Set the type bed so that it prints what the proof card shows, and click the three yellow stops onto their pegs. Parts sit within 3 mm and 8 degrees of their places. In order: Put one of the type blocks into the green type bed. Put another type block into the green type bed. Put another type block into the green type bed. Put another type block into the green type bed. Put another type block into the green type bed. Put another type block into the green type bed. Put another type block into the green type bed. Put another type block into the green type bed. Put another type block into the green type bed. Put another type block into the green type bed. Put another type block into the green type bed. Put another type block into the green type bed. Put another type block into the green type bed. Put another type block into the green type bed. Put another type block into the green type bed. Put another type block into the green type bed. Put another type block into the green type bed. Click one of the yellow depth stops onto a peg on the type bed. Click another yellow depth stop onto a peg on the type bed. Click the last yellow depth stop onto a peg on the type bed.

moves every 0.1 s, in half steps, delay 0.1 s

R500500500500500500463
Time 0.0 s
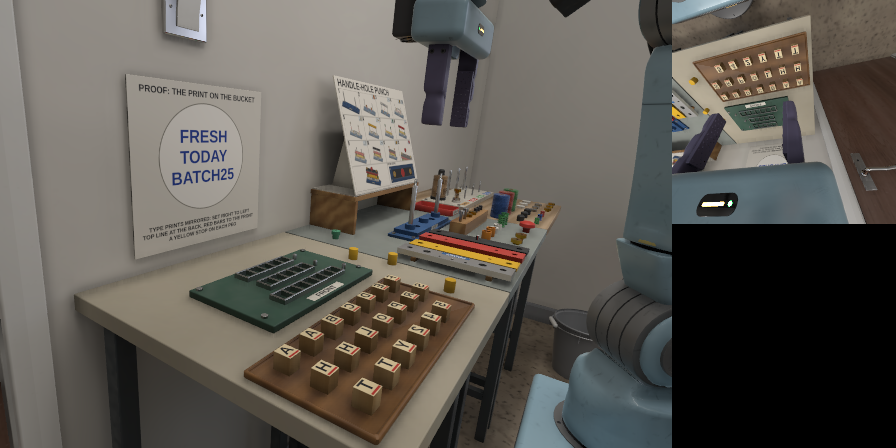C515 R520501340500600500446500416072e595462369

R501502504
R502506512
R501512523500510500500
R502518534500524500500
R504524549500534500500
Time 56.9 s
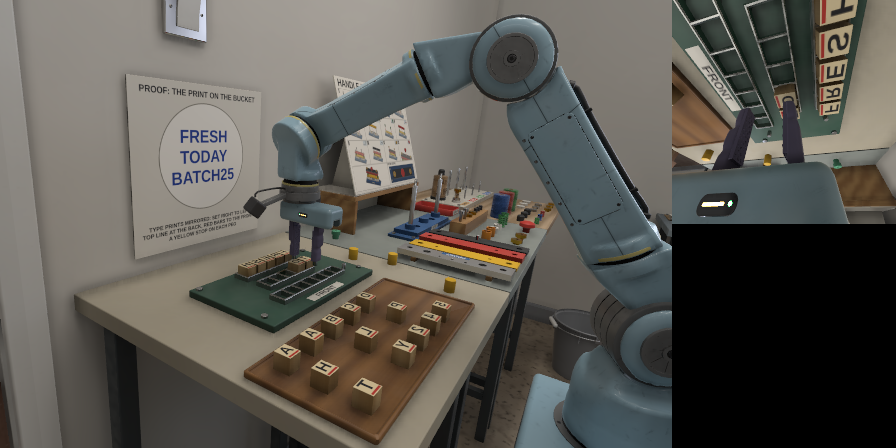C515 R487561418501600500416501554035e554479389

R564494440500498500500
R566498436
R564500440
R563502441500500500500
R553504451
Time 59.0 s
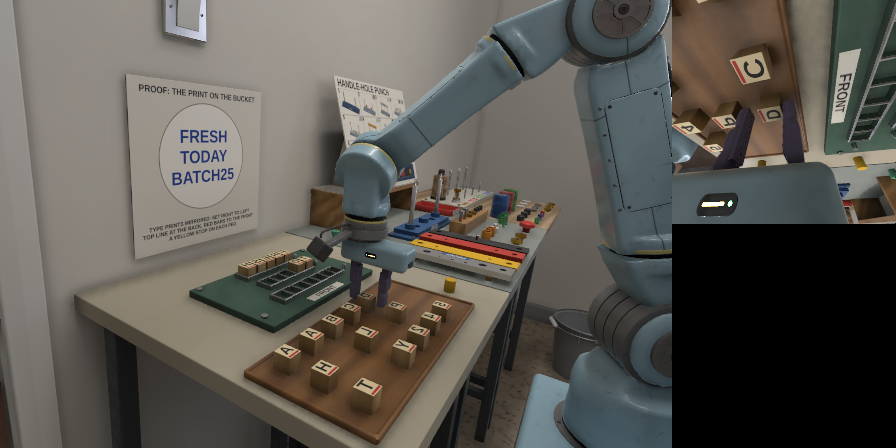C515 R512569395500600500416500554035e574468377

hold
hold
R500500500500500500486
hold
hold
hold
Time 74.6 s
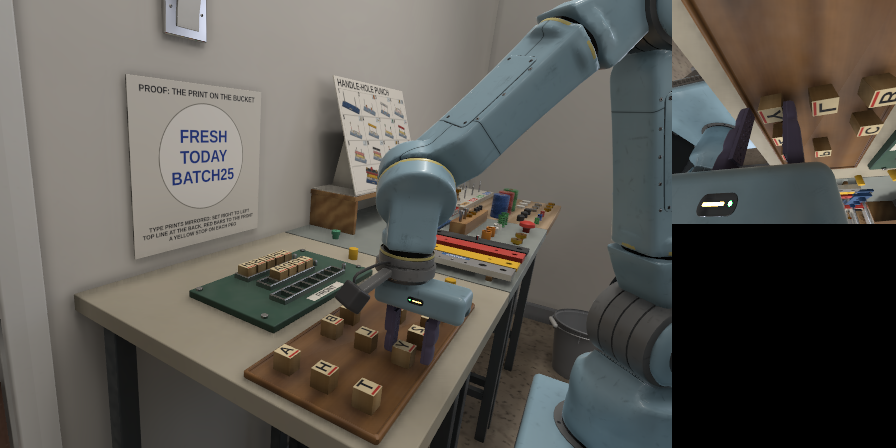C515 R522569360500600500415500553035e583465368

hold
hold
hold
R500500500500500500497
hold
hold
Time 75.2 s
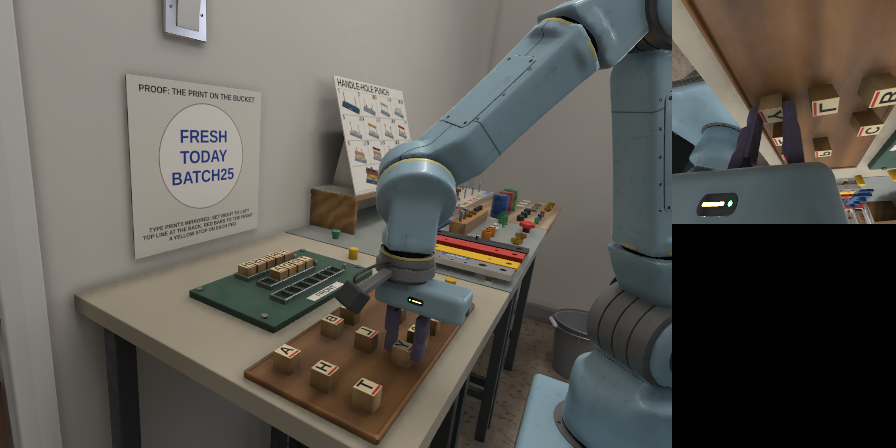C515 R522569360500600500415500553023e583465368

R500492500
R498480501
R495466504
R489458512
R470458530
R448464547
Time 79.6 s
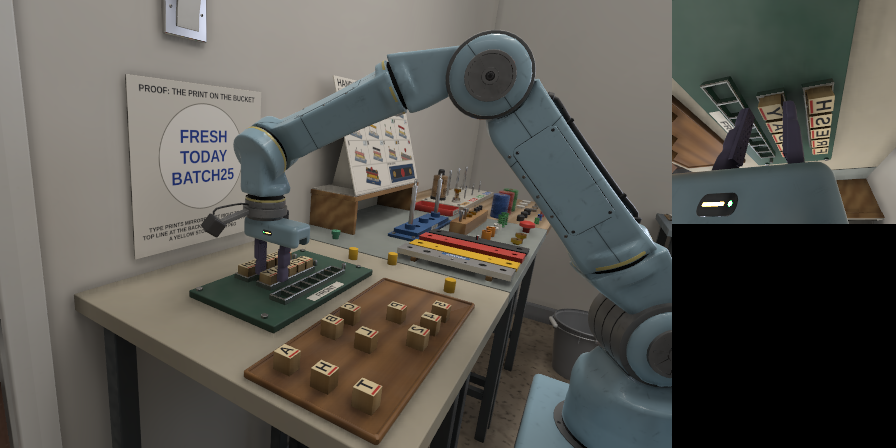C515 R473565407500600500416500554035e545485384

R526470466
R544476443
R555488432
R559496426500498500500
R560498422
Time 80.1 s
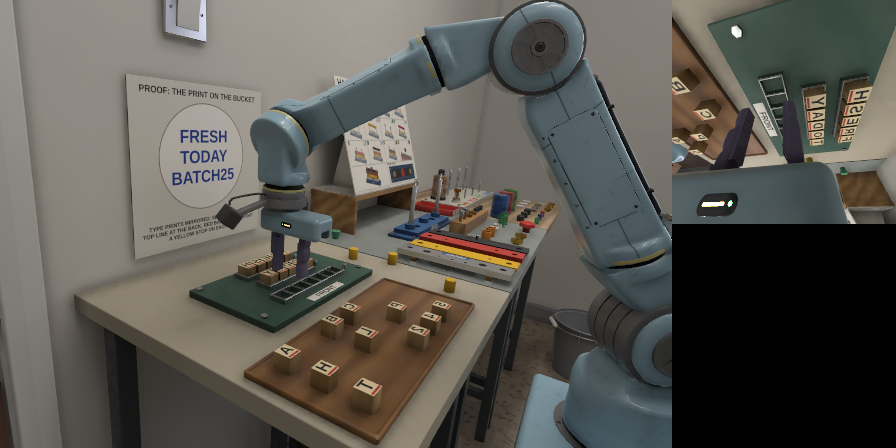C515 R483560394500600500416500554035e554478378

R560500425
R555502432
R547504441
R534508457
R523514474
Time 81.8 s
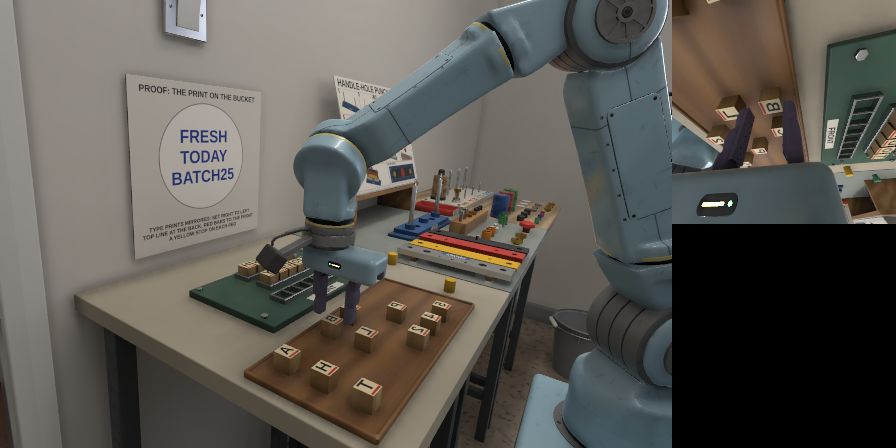C515 R499566374500600501415499553035e567470369

R502518499
R502512499
hold
hold
R500500500500500500486
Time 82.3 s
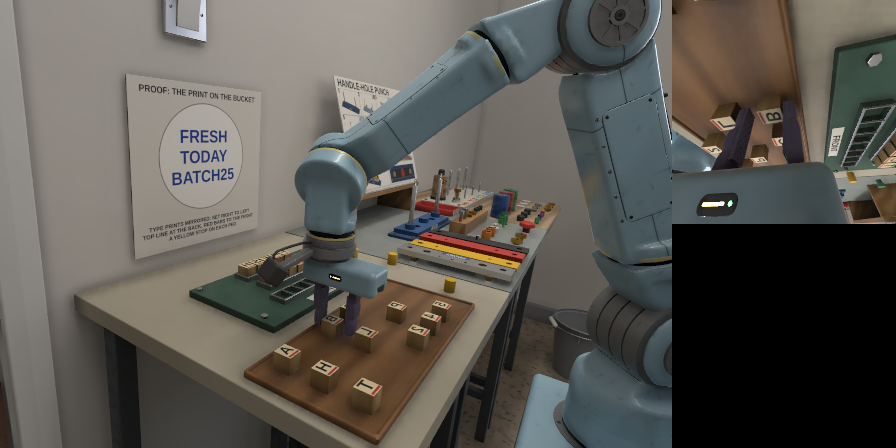C515 R499569374500600501415500553035e565471369

hold
hold
hold
R500500500500500500497
hold
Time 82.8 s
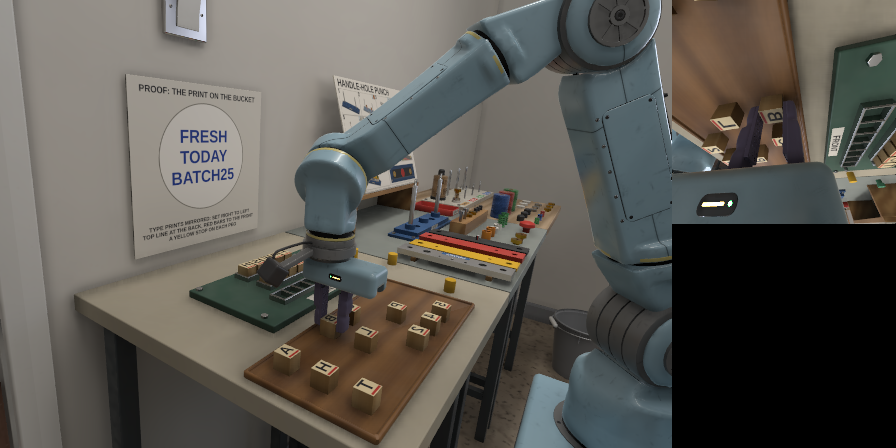C515 R499569374500600501415500553023e565471369

hold
R500490500
R500478500
R501464507
R501454520
R499456550
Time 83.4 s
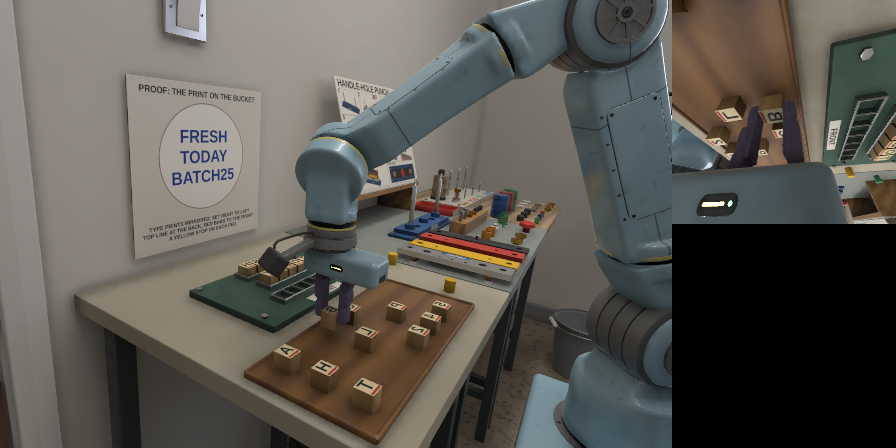C515 R499566374500600501415500553023e568470369

R501466580500502500500
R501482600
R502494607
R500500608
R502500610
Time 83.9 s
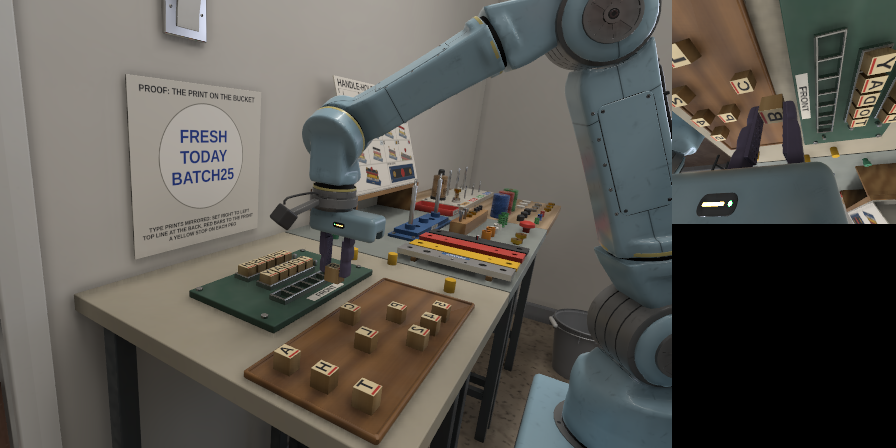C515 R500557395500600501416499554023e570469376

R502502604500502500500
R500506595
R501508574
R502514553
R500516528
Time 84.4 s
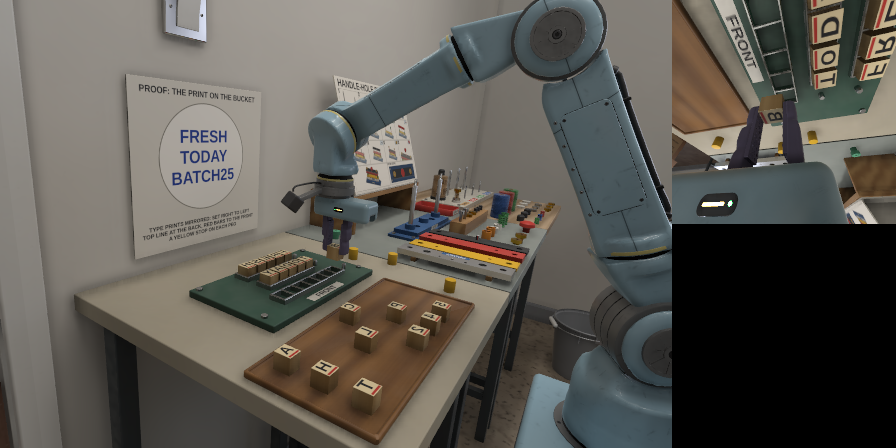C515 R500558422500600500416500554023e565473386

R499516508
R500512500
hold
R500502500
hold
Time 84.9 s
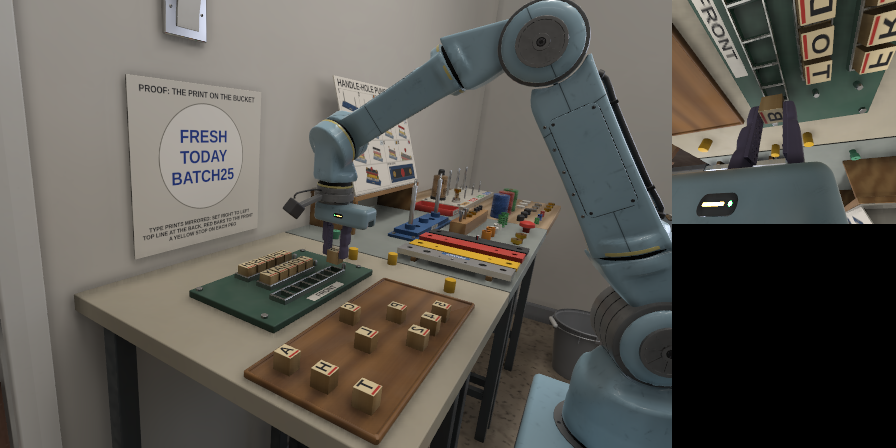C515 R500562425500600501416500555023e562474388

hold
R500508500
R500518500499500498500
R500520500
R500518500
R500516500
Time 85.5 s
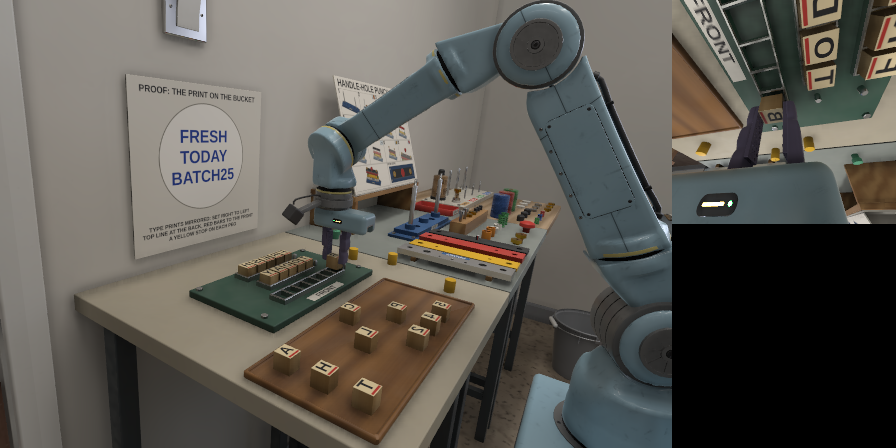C515 R500565425501600500416500555023e561475388

R500514500
hold
hold
hold
R500500500500500500512
hold
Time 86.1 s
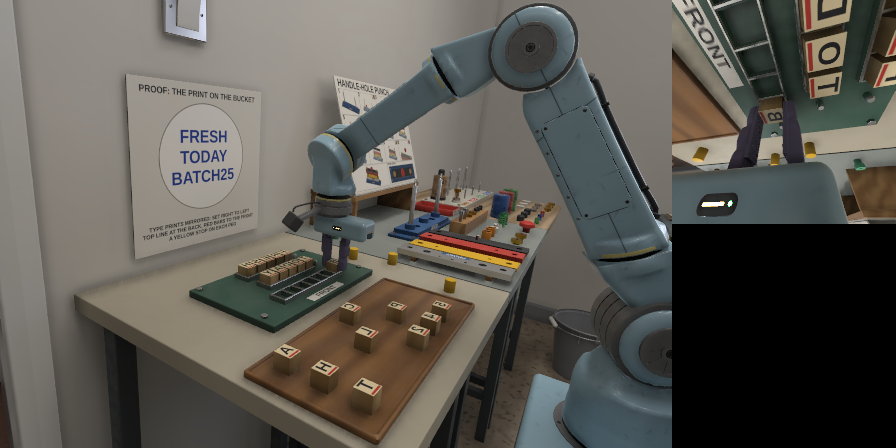C515 R500567425501600500416500555023e560476389

hold
hold
R498498501
R498494501
R497484500
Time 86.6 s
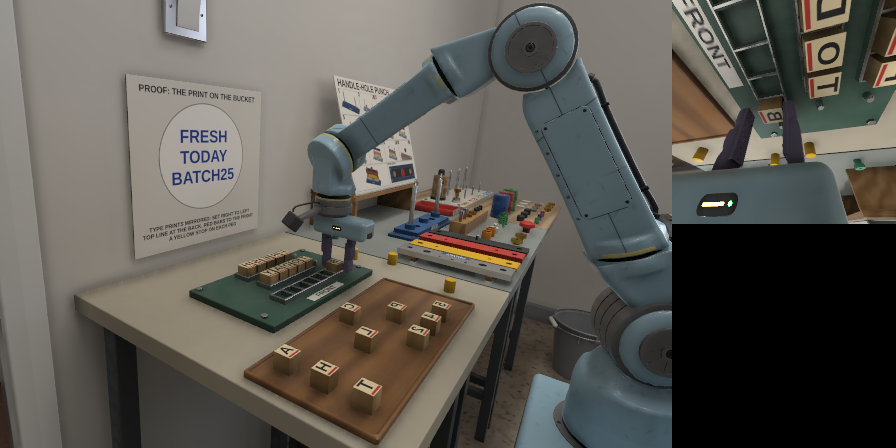C515 R500567425501600500416500555035e560476389

R497472497
R495468478
R489472449500498500500
R483480419
R481492401
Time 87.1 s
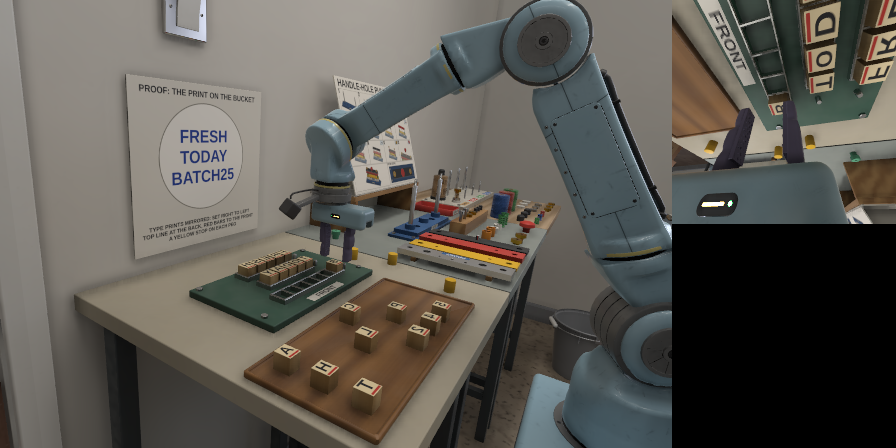C515 R499561420501600500416500554035e563474386

R480498393
R480500393
R480500393
R479500388500498500500e497500468
R480500390
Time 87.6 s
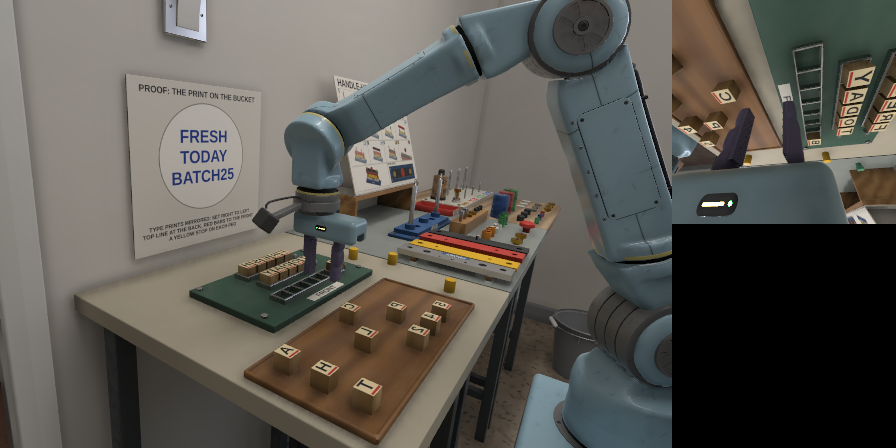C515 R494560395501600500416500554035e563472375

R478500391
R480502393
R481502401498498501500
R484504415
R488508435
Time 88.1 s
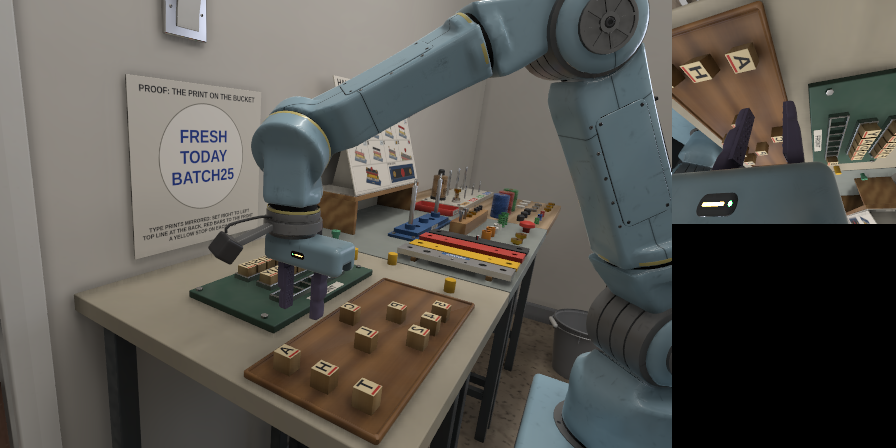C515 R488560363500600500415500553035e561474366

R491512458
R496516483
R500514497
R500510500
hold
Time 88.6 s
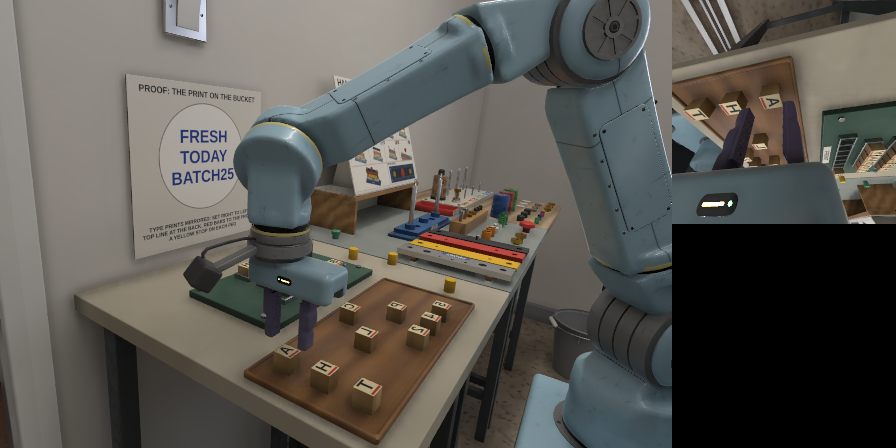C515 R486563353500600500415500553035e558476361

hold
R501500502
hold
hold
R501508502
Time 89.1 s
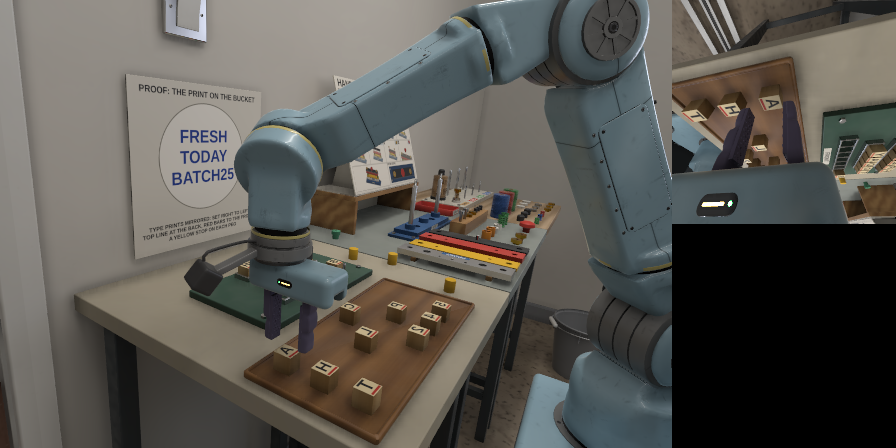C515 R486564353500600500415500553035e558476362

R503516500501502502500
R503520500
R502522499
R502518499
R503512497
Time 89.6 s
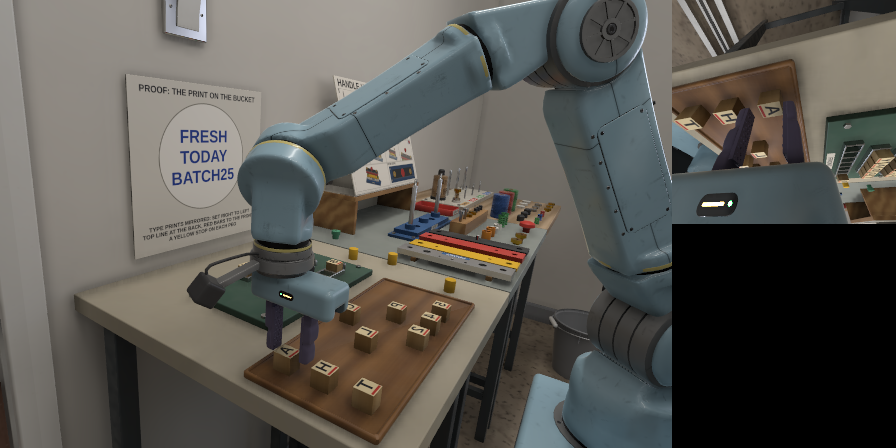C515 R486568353499600500415499553035e557477361

hold
R500502500
hold
R500500500500500500486
hold
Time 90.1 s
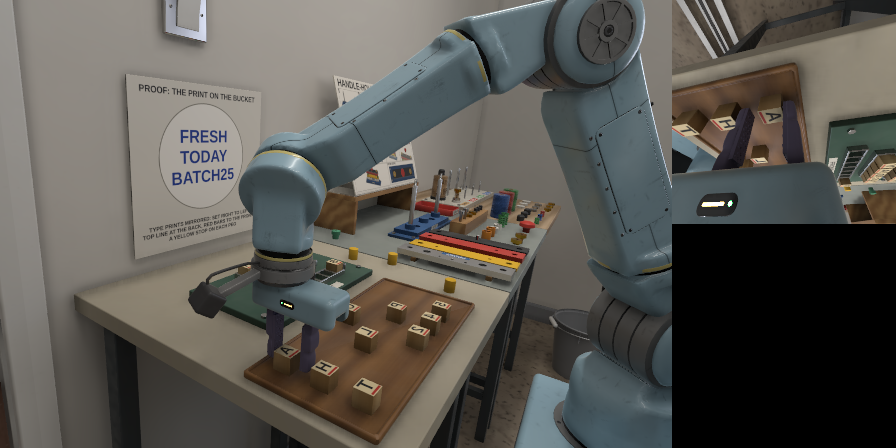C515 R487569353499600500415499553035e556477361

hold
hold
R500500500500500500496
hold
hold
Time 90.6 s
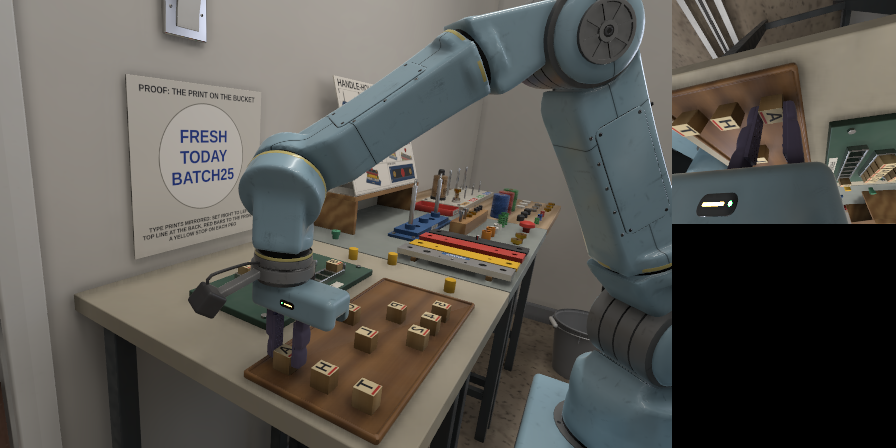C515 R487569353499600500415499553023e556477361

R500492500
R501480502
R501466507
R503458516
R506458542
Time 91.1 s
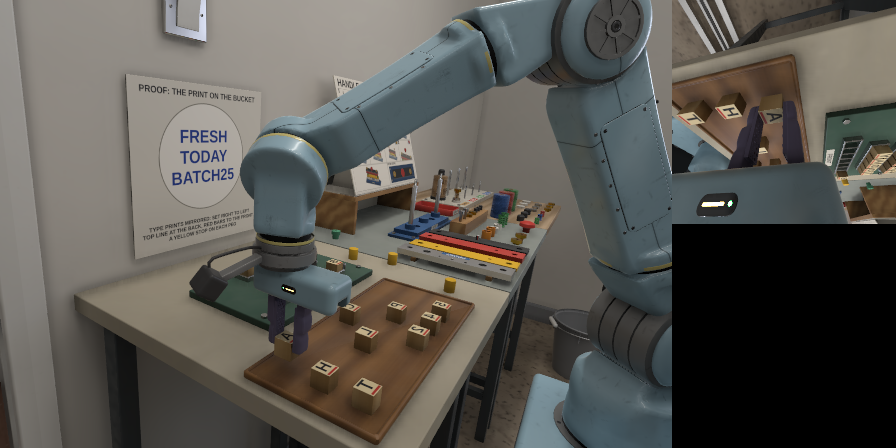C515 R487565354499600500415499553023e558476361

R510464569
R512480588
R514492597
R514498599
R514498599
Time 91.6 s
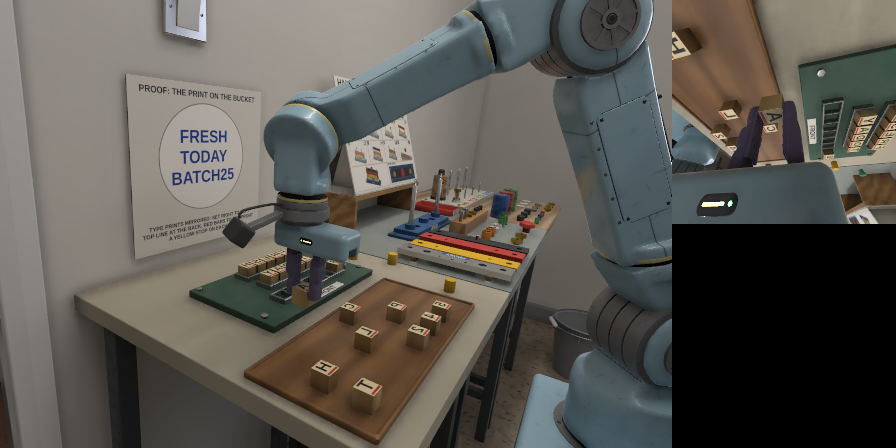C515 R490558375499600500415499553023e563472369

R516500598502502499500
R514502599
R514500597
R516500598
R515502594
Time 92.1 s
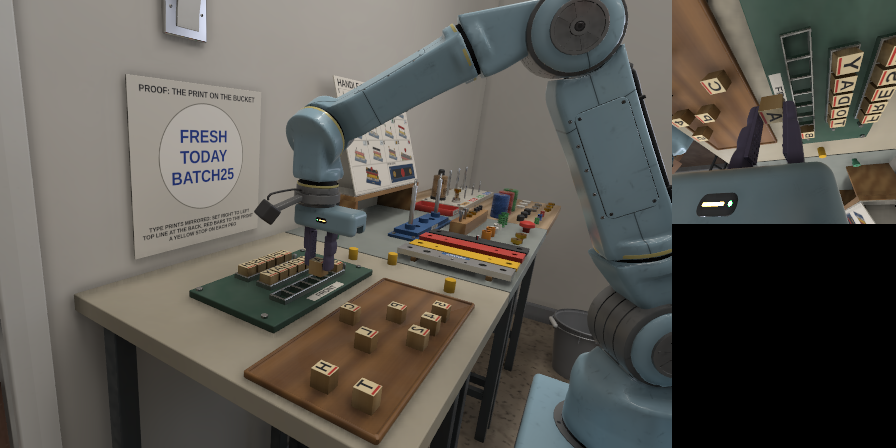C515 R494558402500600501416499554023e564472378

R513504585
R509508568
R506514549
R503518526
R501516507500502500500
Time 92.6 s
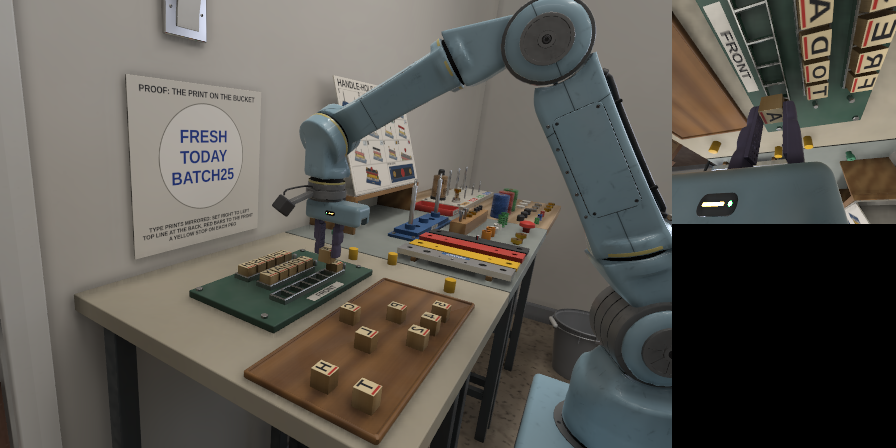C515 R497560420500600501416500554023e562474386

R500512500
R502506499
R502502499
hold
hold
R500508500500498500500
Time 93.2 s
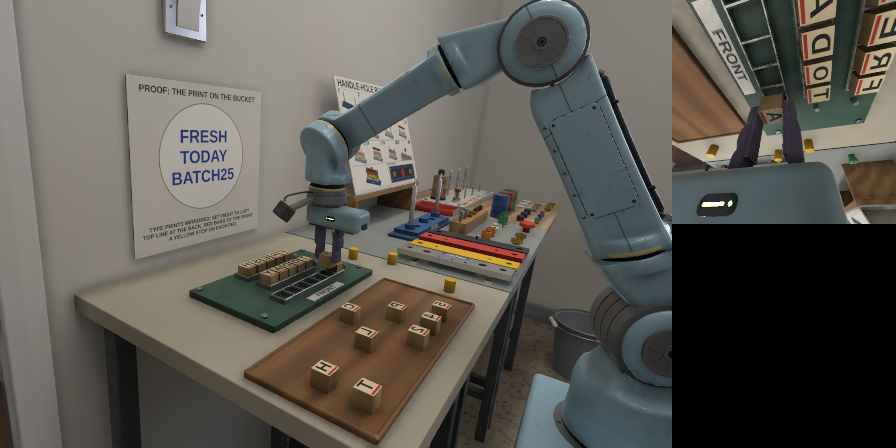C515 R497562420500600501416500555023e561474386

R500516500
R500520500
R500518500
R500516500
R500512500
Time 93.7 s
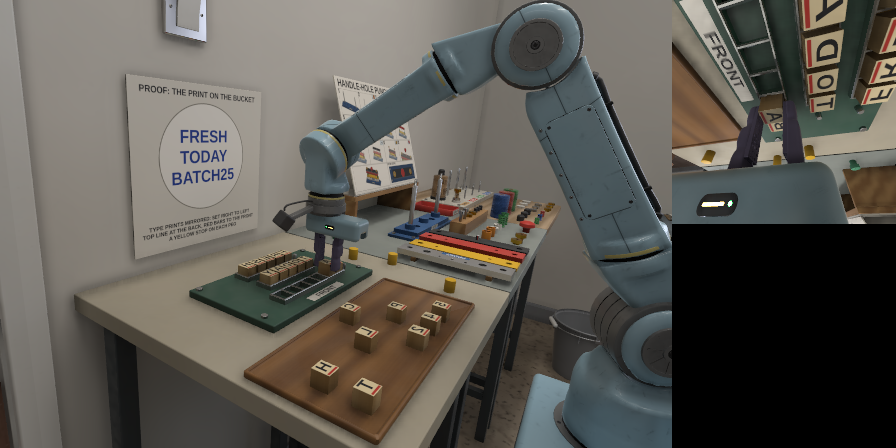C515 R497566420500600501416500554023e560475387

R500508500
hold
R500500500
hold
R500500500500500500512
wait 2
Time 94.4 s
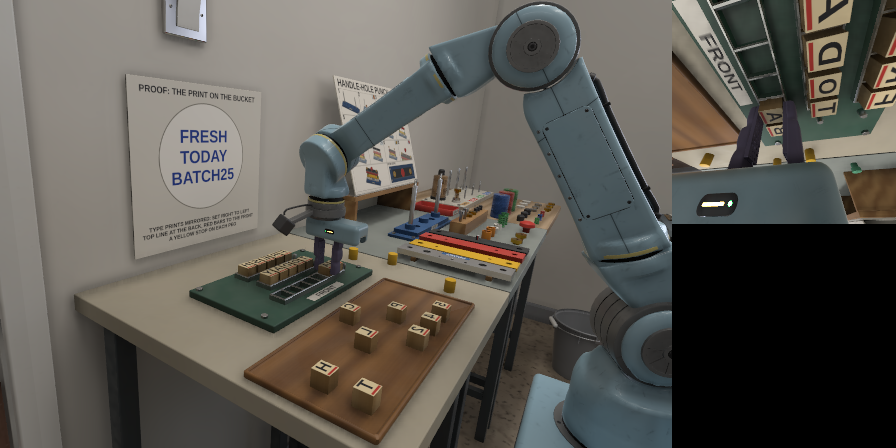C515 R497568420500600501416500554023e559476387

hold
hold
R498496501
R497490503
R497478500
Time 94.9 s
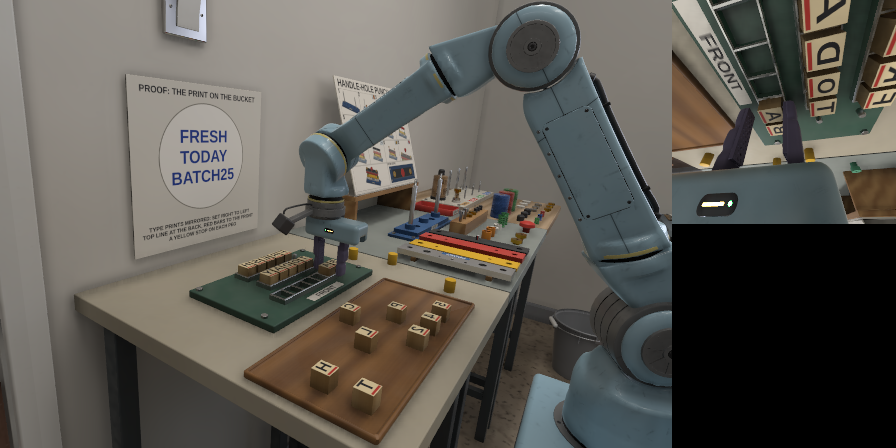C515 R497567420500600501416500554035e559476387

R501470492
R505468465
R509474436
R512484413
R514494401
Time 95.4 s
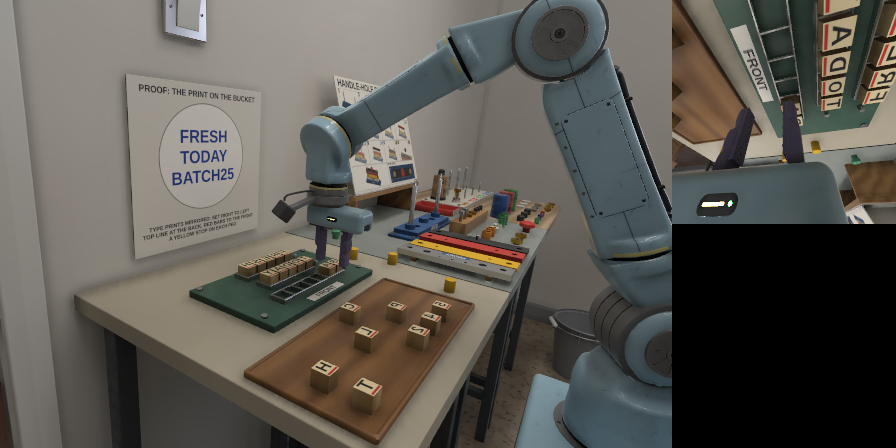C515 R498560411500600501416499554035e564473383

R515498395
R515500392500498500500
R516500396
R516500396
R515500395
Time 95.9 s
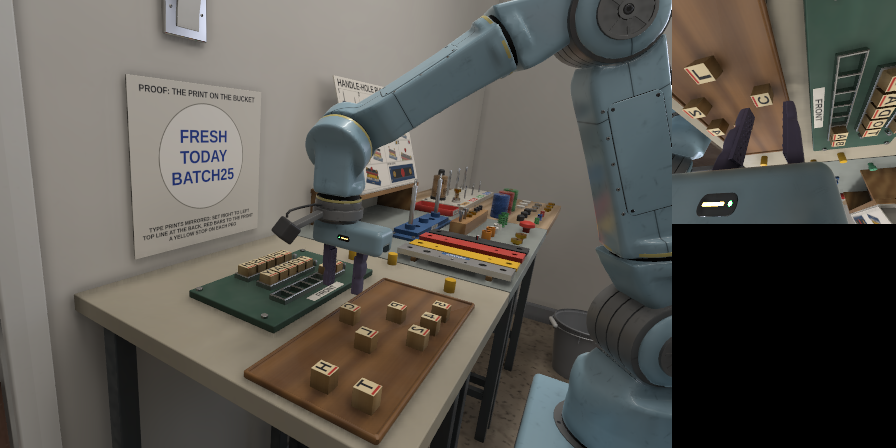C515 R502560383500600501415499553035e571469373

R514500393
R515500392
R515500398
R514500401
R513502412
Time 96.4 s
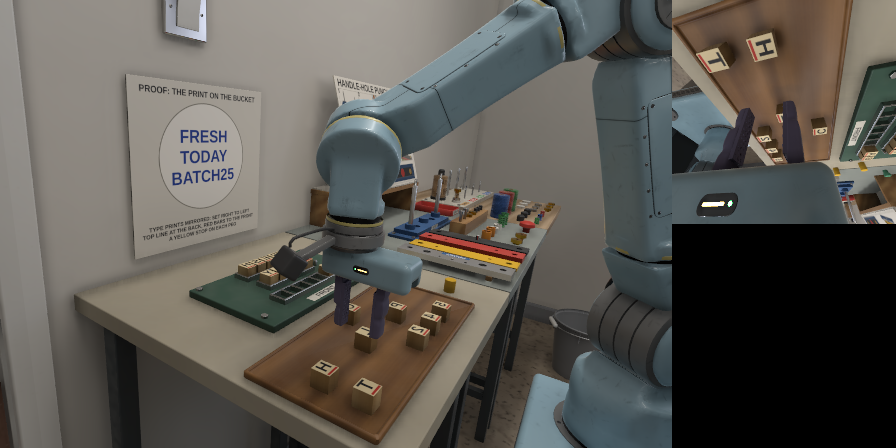C515 R506560354500600501415499553035e575467365

R512506426
R508510447
R504514473
R501516492
R500512500
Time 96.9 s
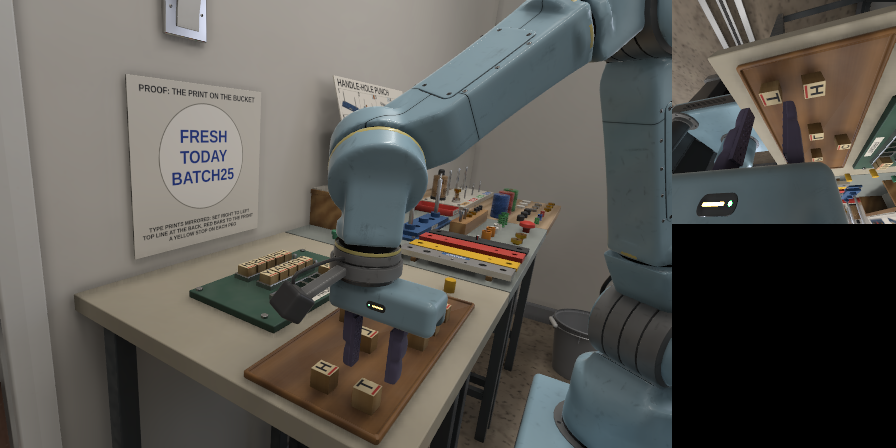C515 R508562340500600501415499553035e574468359

R500506500
hold
hold
R500508500
R502516499
R502522499
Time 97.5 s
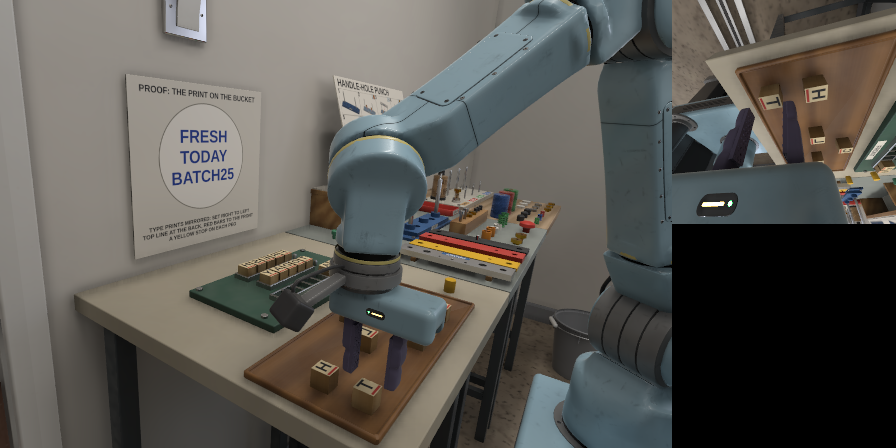C515 R508564340500600501415499553035e573469359

R503522497
R503518497
R502512499
hold
hold
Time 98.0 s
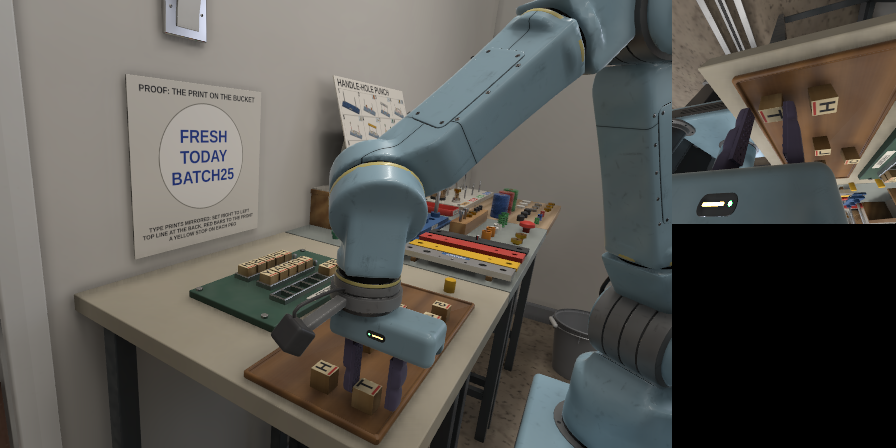C515 R508569339500600501415499553035e571470358

R500500500497498500486
hold
R500500500500500500500
hold
hold
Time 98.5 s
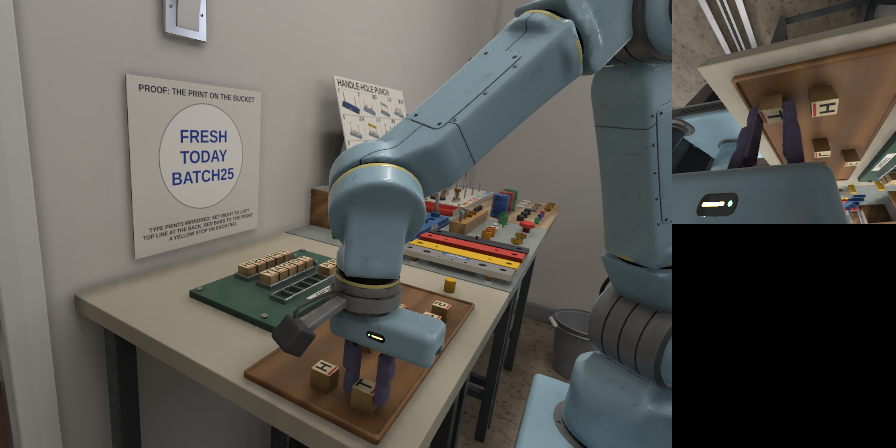C515 R508569339500600500415500553023e571470358

hold
R500490500500500500497
R500478503
R499464508
R495454522
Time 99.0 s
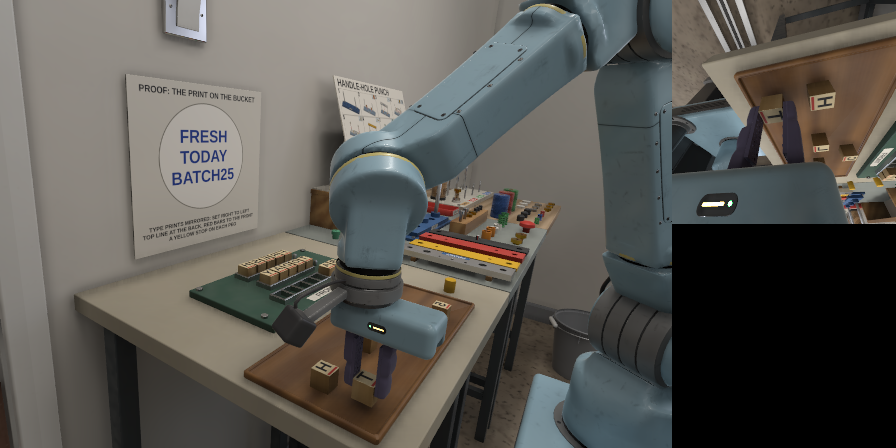C515 R509567339500600500415500553023e572469359

R491458552
R483468581500502500500
R480484599
R478496606
R477500611
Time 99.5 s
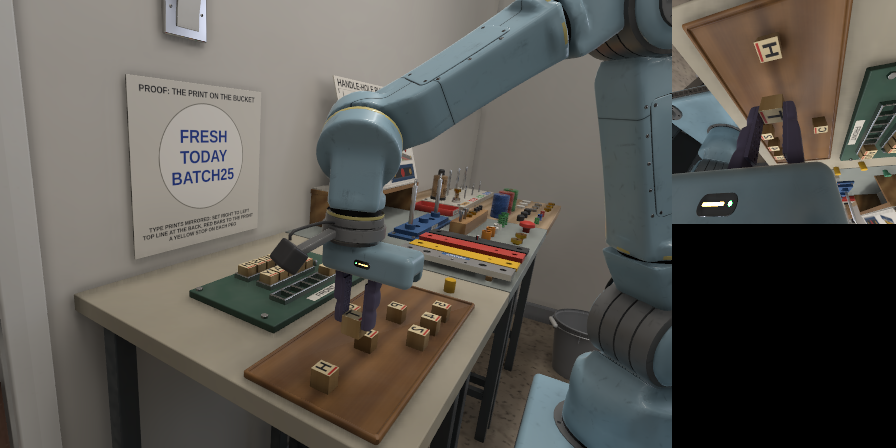C515 R505558358500600500415500553023e576467365

R479500610
R477500611
R478502609
R477502611500502500500
R478502609
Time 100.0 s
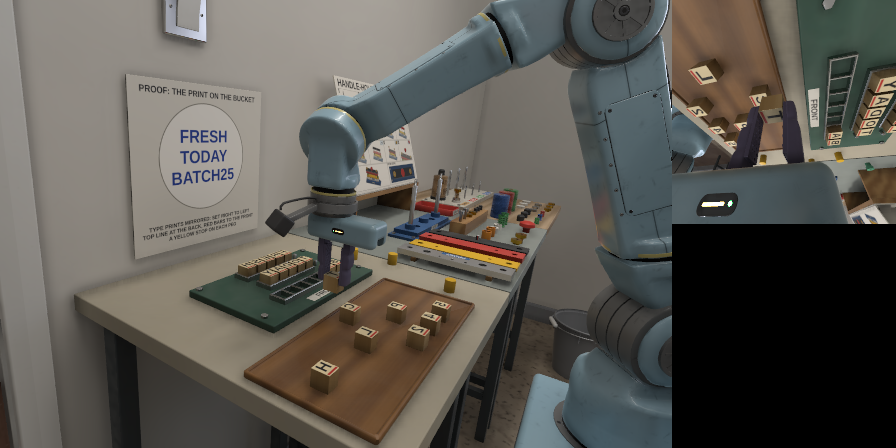C515 R499558388500600500416500554023e570469373

R480502605
R482504595
R485508577
R489514556
R494516528
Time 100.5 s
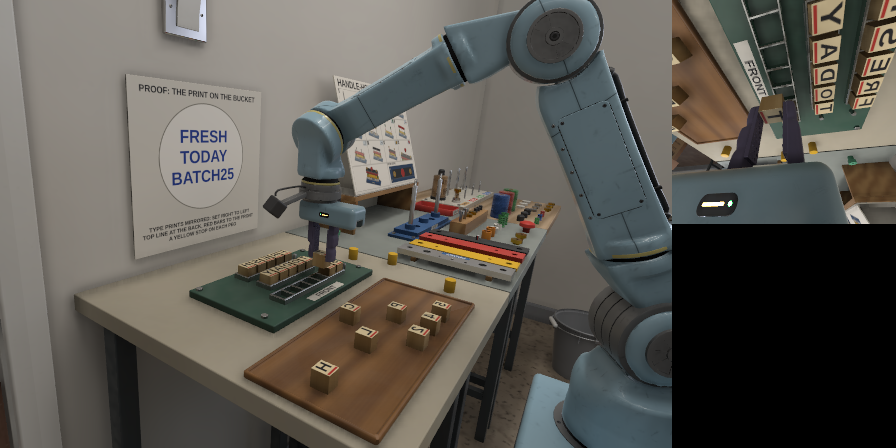C515 R494559413500600500416500554023e562474383

R498518510
R500512497
R500506497
R500502500
hold
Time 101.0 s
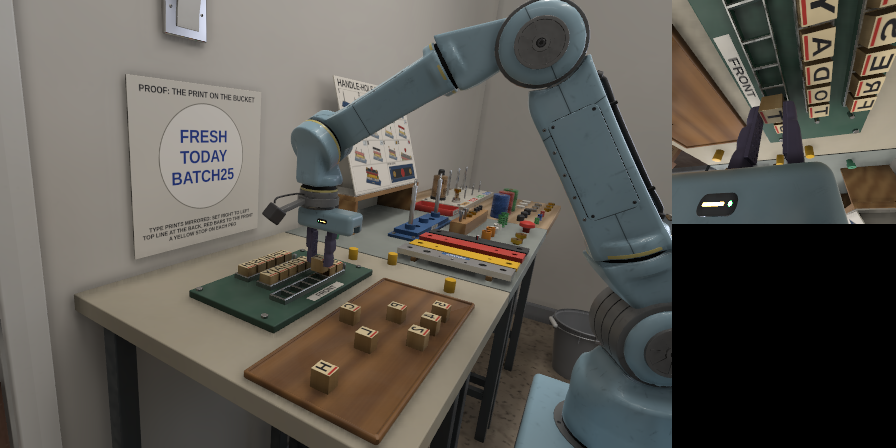C515 R494562415500600500416500554023e560475384

hold
R500506500
R500514500
R500520500
R500518500
R500516500
